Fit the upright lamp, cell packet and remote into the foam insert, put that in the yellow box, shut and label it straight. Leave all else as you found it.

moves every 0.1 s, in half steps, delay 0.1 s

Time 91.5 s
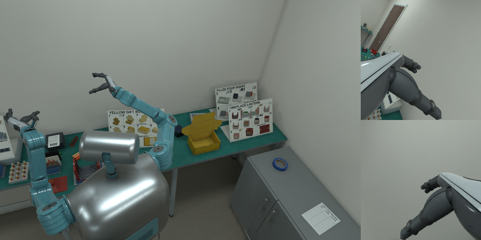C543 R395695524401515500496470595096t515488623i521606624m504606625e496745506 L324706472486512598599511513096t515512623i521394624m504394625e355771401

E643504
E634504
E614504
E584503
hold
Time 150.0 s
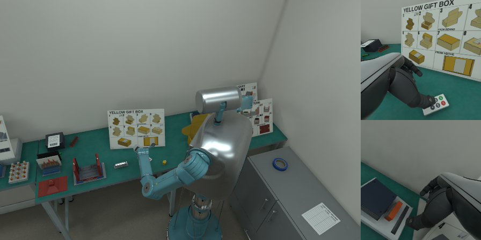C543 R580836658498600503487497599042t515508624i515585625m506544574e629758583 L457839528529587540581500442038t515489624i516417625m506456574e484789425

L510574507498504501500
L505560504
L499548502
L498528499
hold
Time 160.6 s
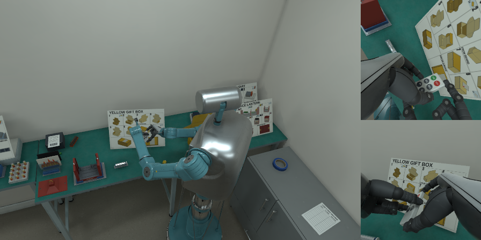C543 R463809542432573495482491598055t515499625i515594626m506544564e562800550 L458812540555555563567426505025t515482625i515427626m506456563e481780447

L474474469t500506500i500492500m500500506
L470470466m500501507
L474474469m500500506
L482482478m500500505
L489490488m500499504
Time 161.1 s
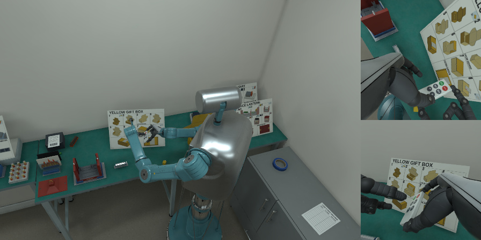C543 R463809542432573494482491598056t515499625i515594626m506545563e562800550 L451805533555555563567426505035t515488625i515419626m506457571e478779442

Lm500500503
L500500500
hold
R501500502 Lt500499500
R516502515500500494500
R536506532500502487500
R557508548500504479500
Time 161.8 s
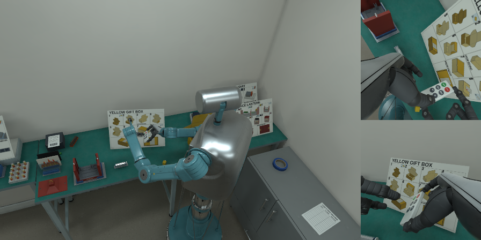C543 R464810543434575495482491598056t515499625i515594626m506545563e563800551 L450804532555555563567426505035t515488625i515419626m506457574e477778441

R570510560501504475500e537494543
R574510568502504473500e543488551
R574508572502504473500e548486550
R574506574501502475500e550482548
R573504576501502477500e554478550
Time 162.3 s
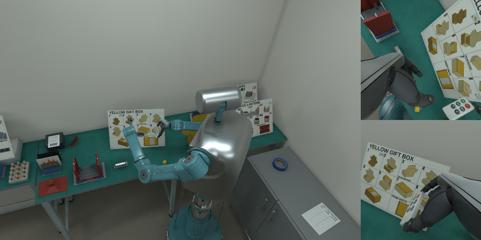C543 R483812559450587497484494598056t515499625i515594626m506545563e574798562 L450804532555555563567426505034t515488625i515419626m506457574e477778441

R570502579499504481500e556474550
R567500583501504484500e558468551
R565498584501502484500
R567498583501502484500
R567498583501502484500
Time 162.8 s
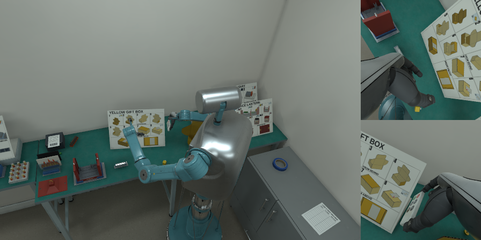C543 R502813580466594498485496599056t515499625i515594626m506545563e590791575 L450804532555555563567426505034t515488625i515419626m506457574e477778441

R567498583501502484500e561446541
R567498585501502484500e559440541
R567498585502502486500e559438534
R565498584502504486500e554438529
R567498583501504484500e549438523
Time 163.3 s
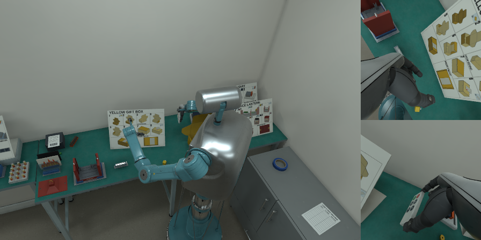C543 R520813602480598499486498599056t515499625i515594626m506545563e606776586 L450805532555555563567426505034t515488625i515419626m506457574e477778441

R568502581500502485500
R568506579502502488500
R572512574502502488500
R575520570501502490500
R579528565
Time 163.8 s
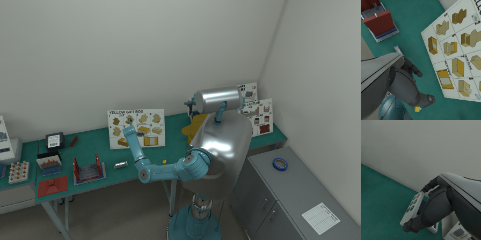C543 R539814624492600500488499599056t515499625i515594626m506545563e619762589 L450804532555555563567426505034t515488625i515419626m506457574e477778441

R579534563502500494500
R582538560
R582538560501500496500t502519501e530498478
R582538560501502496500e524494484
R580538560501502496500e516494490
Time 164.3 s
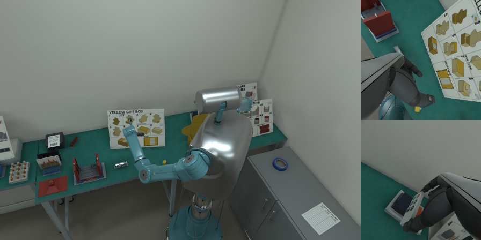C543 R560823640496600500488500599056t515499625i515594626m506545563e629761582 L450804532555555563567426505034t515488625i515419626m506457574e477778441

R581540558
R576540554501500496500
R558544542
R537546530
R521546515t500520501
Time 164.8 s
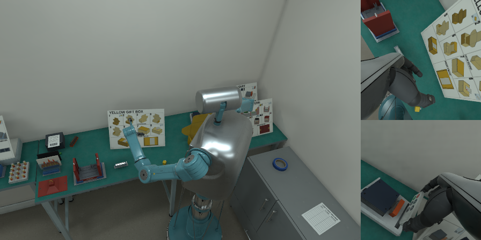C543 R580834655499600500488500599056t516499625i515594626m506545563e631761581 L450804532555555563567426505034t515488625i515419626m506457574e477778441

R509542505
R502526501
hold
hold
R500500500
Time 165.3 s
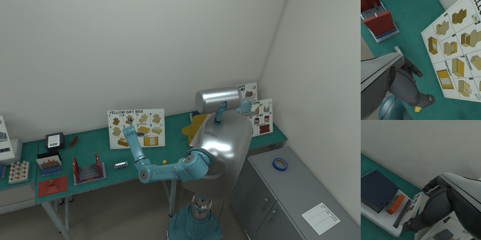C543 R582842657499600500488500599056t516499625i515594626m506545563e628764581 L450804532555555563567426505034t515488625i515419626m506457574e477778441

R500504500
R500516500501500498500
R502528501501500496500
R502534501
R500532500
R500520500t499520501
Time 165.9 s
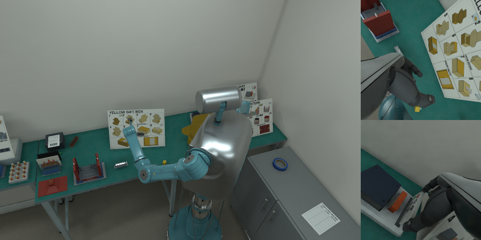C543 R583847657501600501488499599056t516499625i515594626m506545563e626768580 L450804532555555563567426505034t515488625i515419626m506457574e477778441

hold
hold
hold
R500502500
R498506499500498500500
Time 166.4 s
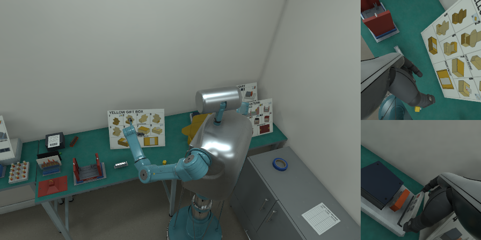C543 R583850657501600501488499599056t515499625i515594626m506545563e625769580 L450804532555555563567426505034t515488625i515419626m506457574e477778441

R498510499
R499512502
R500512500
R500510500
R500510500
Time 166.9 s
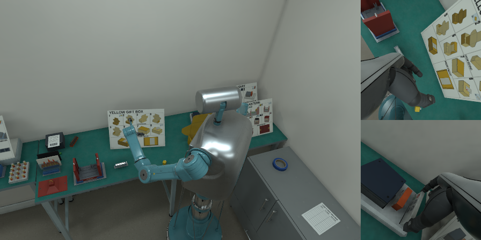C543 R583853657501600501487499599056t515499625i515594626m506545563e623771580 L450804532555555563567426505034t515488625i515419626m506457574e477778441

R500510500
R500510500
R500510500
R500512500e495502503
R502512501e495502503
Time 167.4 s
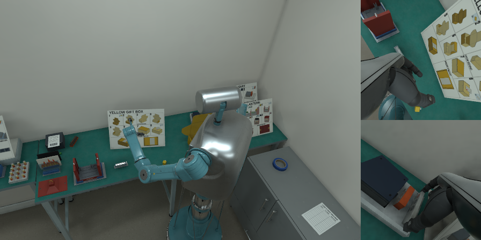C543 R582855657501600501487499599056t515499625i515594626m506545563e622772580 L450804532555555563567426505034t515488625i515419626m506457574e477778441

R500510500e494504500
R500510500
R500508500
hold
hold
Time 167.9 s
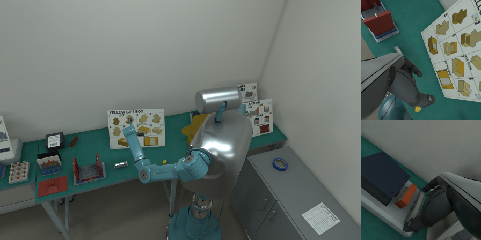C543 R583858657501600501487499599056t514499625i515594626m506545563e620773580 L450804532555555563567426505034t515488625i515419626m506457574e477778441

R500502500t502519501
hold
Rt501510501i500490501
Rt499500500i500500501
Rt500499500i500501500
Rt500498500i500501500
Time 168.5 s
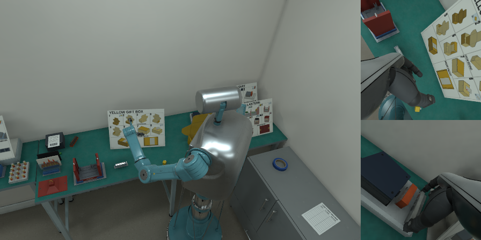C543 R582858657501600501487499599057t514498625i515595626m506545563e620773580 L450804532555555563567426505034t515488625i515419626m506457574e477778441

R500488500t500498500i500501500
R500466500t500498500i500502500
R500450500t500494499i500506499m500499504
R500448500t501495499m500499506
R499460502i501504499m500500506
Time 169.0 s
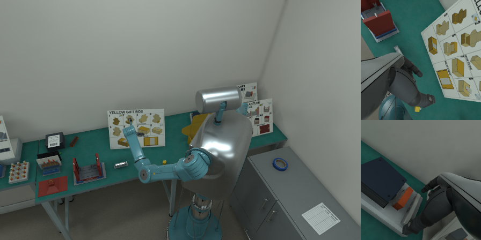C543 R583852657501600501487499599064t514493624i515599626m506544563e624770580 L450804532555555563567426505034t515488625i515419626m506457574e477778441

R500480500m500500506
Ri500501500m500500506
Rt500499500
hold
Lt500502500i500497500m500500501
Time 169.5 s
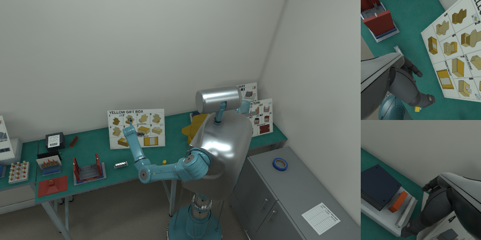C543 R583847657501600501487499599069t515490624i515603625m506544573e626766581 L450804532555555563567426505034t515488625i515419626m506457574e477778441

Lt500513500i501484497m499495511
Lt500530495i503468491m498473534
Lt500541486i505461485m497435538
Lt500533484i505467484m499422521
Lt499520487m500443502
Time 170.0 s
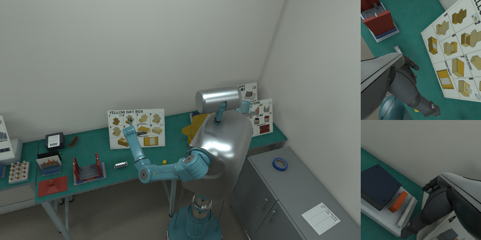C543 R583847657501600501487499599070t515489623i515604624m506544574e626766581 L450804532555555563567426505089t515515621i517389618m504432609e477778441

Lt500509492m501474494
Lm500489495
hold
R493490496 L495496490499504502500t500495504i500504504m500503503
R481474486502502499500 L486488471500510508500m500504504
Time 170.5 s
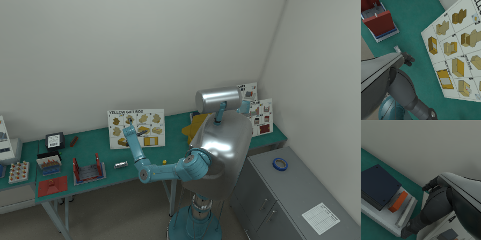C543 R583847657501600501487499599070t515489623i515604624m506544574e626766581 L450804532555555563567426505096t515536607i521371607m504371609e477778441

R468454476504502495500 L474480448498516514500i500505504m500504504
R456436466502504494500e511480503 L463472428499522518500i500501501m500499500
R447422461502504494500 L458466418498528522500t500496502i500503502m500501500
R444418458502502494500 L457466414497530524500t500499501m500502501
R446416459502502494500 L457466414497528524500t500498501i500503502m500503501
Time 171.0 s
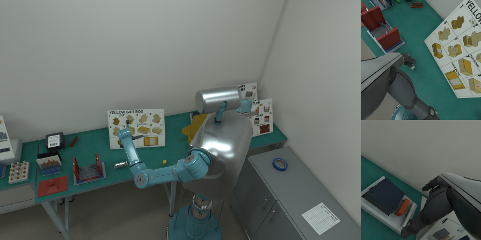C543 R574834650504600503490497599070t515489623i515604624m506544574e629763581 L443799517556563553577436494096t515530612i521375611m504375613e473775431

R446416459502504492500 L457466414495528524500t500502499i501500500m500501501
R447416459502504492500e483472530 L459466415495530524500t500499500i500502501
R447414461500502494500 L457466414497530524500t500494504i500505503m500502501
R447414461500502494500 L458468417497528524500t500501500i500499500m500499500
R447412461502504494500 L463470422497528524500t500498502i500502501m500501501
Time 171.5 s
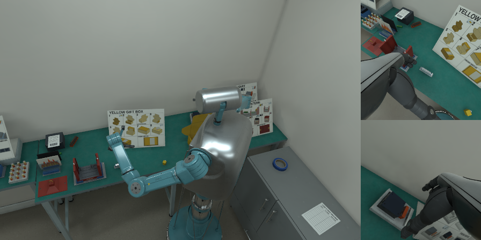C543 R560811639510599505492495600070t515489623i515604624m506544574e626757586 L431790494552577536585455474096t515528613i521379614m504377614e468770415

R449414462502504494500e455442547 L467476430497530524500t500504498i500497498m500499500
R448418464500502494500 L470484439495530524500
R455430468500502494500 L474490448495528524500
R468446476 L478496456497528524500t500501499
R481466486501502498500 L483500459496528526500
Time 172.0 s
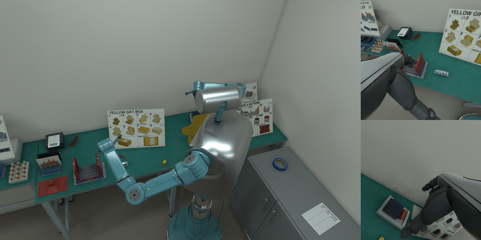C543 R547790630515599507495494600070t515489623i515604624m506544574e614742598 L422785475541589521584473453096t515529613i521378613m504377614e467764403

R493484494 L484500462496528526500
R498496499 L484500464497530524500
L484502464497530524500
L482502463497528524500
L482502461497528524500
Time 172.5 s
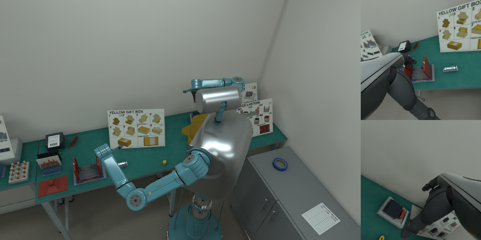C543 R544785628516598507495493600070t515489623i515604624m506544574e611735600 L417786464523597510572490432096t515530613i521378613m504377614e469763394

L484502462495528524500
L486502464495528524500
L486502469498524520500
L489502474499518516500
L493500483499510510500
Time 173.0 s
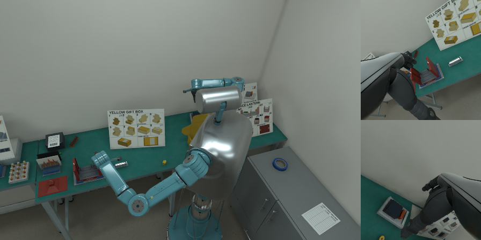C543 R544785628516598507495494600070t515489623i515604624m506544574e611735600 L412786455503600503554501416096t515530613i521377613m504377614e472762387

L498500493499504504500
hold
hold
hold
B500499494
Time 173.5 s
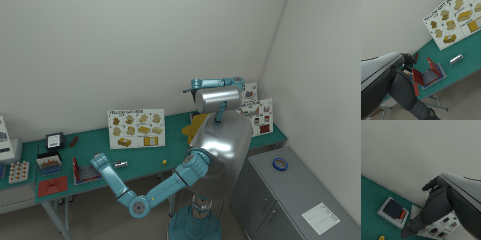C543 R544785628516598507495494600070t515489623i515604624m506544574e611735600 L411786452499600503550503413096t515530613i521377613m504377614e473761385

B501497483
B501495471
L501500504 B501493460
B502492450
B502490442
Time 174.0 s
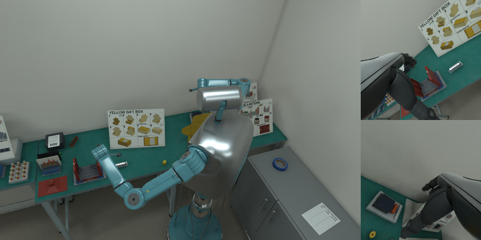C543 R561785631517598505505494600070t515489623i515604624m506544574e622735598 L411786471499600503541503409096t515530613i521377613m504377614e467762395

B502489435
B502488429
B502487425
B502487424
B502487424
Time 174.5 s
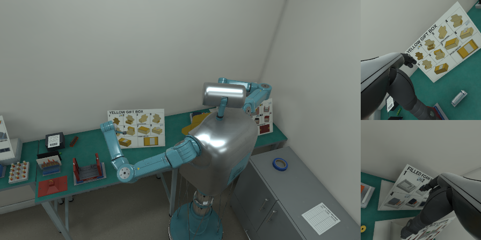C543 R605785633518598501531494595070t515489623i515604624m506544574e654735585 L418786517500600503516503401096t515530613i521377613m504377614e453762429

B502488426
B502488430
B502489435
B502490443
B502492452
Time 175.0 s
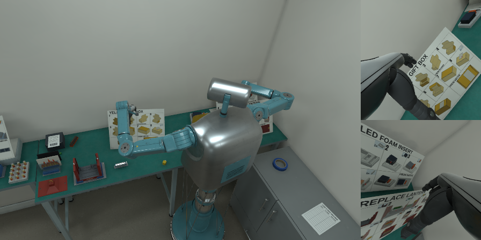C543 R649785623517598496555494583070t515489623i515604624m506544574e684735562 L438786561501600503489503401096t515530613i521377613m504377614e447761467

B501494462
B501496473
B501497484
B501499493
B501499491
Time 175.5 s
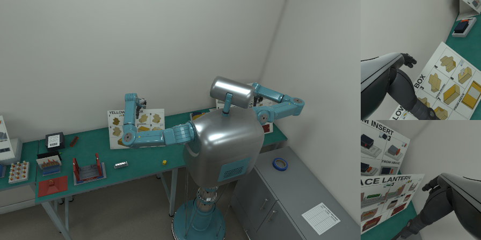C543 R666785615517598494564494576070t515489623i515604624m506544574e695735549 L449786577501600503478503403096t515530613i521377613m504377614e448761486

B502498481
B504497468
B506496457
B508495447
B509494439
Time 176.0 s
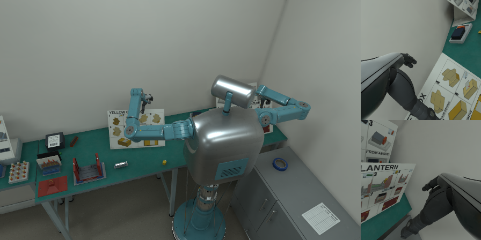C543 R680785607516598492572494569070t515489623i515604624m506544574e701735540 L460786593501600503467503406096t515530613i521377613m504377614e449762499

B509493433
B510492428
B510492425
B510492423
B510492424
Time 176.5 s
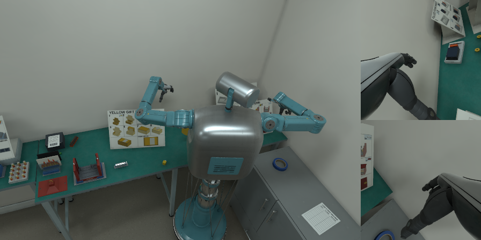C543 R710785581513598488588494547070t515489623i515604624m506544574e713735511 L495786626502600502443503418096t515530613i521377613m504377614e459762538

B510492427
B510493431
B509494437
B507495445
B506495454
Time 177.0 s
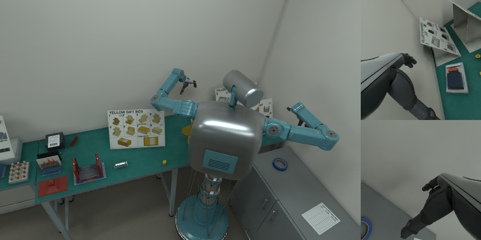C543 R732785548510598485597494522070t515489623i515604624m506544574e716735479 L536786649502600501424503436096t515530613i521377613m504377614e479762573

B505496464
B504498475
B502499487
hold
hold
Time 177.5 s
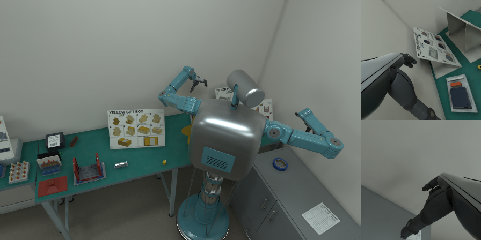C543 R738785534508598484599494512070t515489623i515604624m506544574e715735465 L554786654502600501417503444096t515530613i521377613m504377614e491762587

hold
hold
hold
E507500
E529501
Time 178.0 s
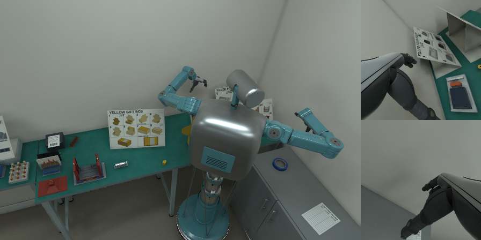C543 R738785534508598484599494512070t515489623i515604624m506544574e715735465 L553786654503600501418503444096t515530613i521377613m504377614e491762587

E560503
E593505
E620506
E637507
E641507
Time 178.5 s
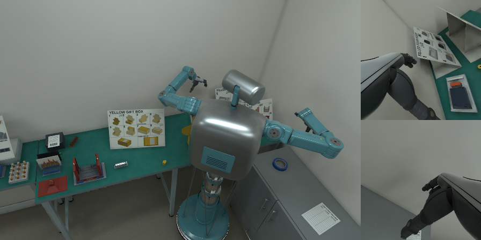C543 R738785534508598484599494512070t515489623i515604624m506544574e715735465 L553786654503600501418503444096t515530613i521377613m504377614e491762587

E632506
E610505
E578504
hold
hold
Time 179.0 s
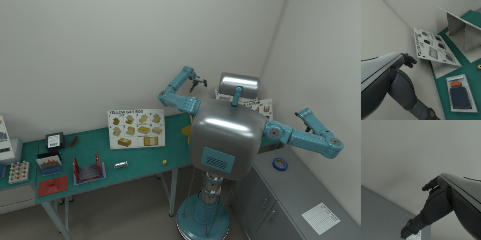C543 R738785534508598484599494512070t515489623i515604624m506544574e715735465 L553786654503600501418503444096t515530613i521377613m504377614e491762587

hold
hold
hold
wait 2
L500522500506506499500
L498548502512512500500
